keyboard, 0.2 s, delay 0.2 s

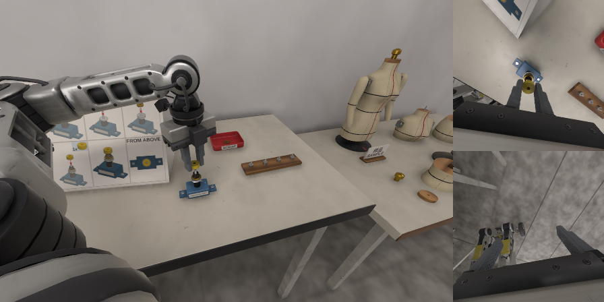R 445 247 -101, 0 100 0, 79 0 -61, 110. L -81 290 350, 0 100 0, 76 0 65, 24. Base. Head 38 36. Camera 395, 0 58 81, 100 0 0

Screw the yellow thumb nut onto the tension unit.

L> f3 q1 x24
